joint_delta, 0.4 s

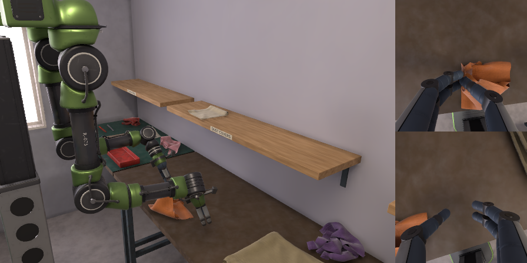R joints 9 -9 96 46 -69 83, 491 -208 865, 31 -1 -95, -30 -95 -9, 40, tips 0 -29 145, 12 28 147, -12 28 147. L joints -6 -4 98 42 -81 75, 494 98 898, 33 -7 -94, -20 -98 0, 0, tips 0 5 146, 12 -4 147, -12 -6 148. Torso joints 758. Base. Camera -126 -1083 1607, 52 79 -33, 83 -55 0

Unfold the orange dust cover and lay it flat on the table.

R351518480391603715499t500500500i500500500m500500500 Lt500481491i500512494m500517492
